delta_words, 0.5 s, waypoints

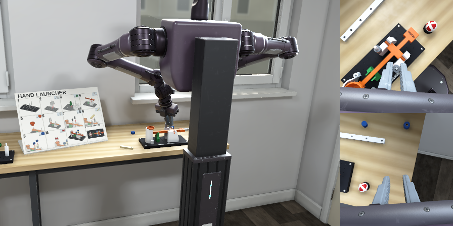R 263 537 1860, -23 93 29, 80 1 60, 23. L 28 586 1698, 20 91 35, 87 0 -50, 13. Base. Camera 709, 1 30 95, 100 -5 0

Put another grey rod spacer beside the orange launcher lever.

R right 0 tipaway 0 L down 23 tipaway 0 close 12 B500500500
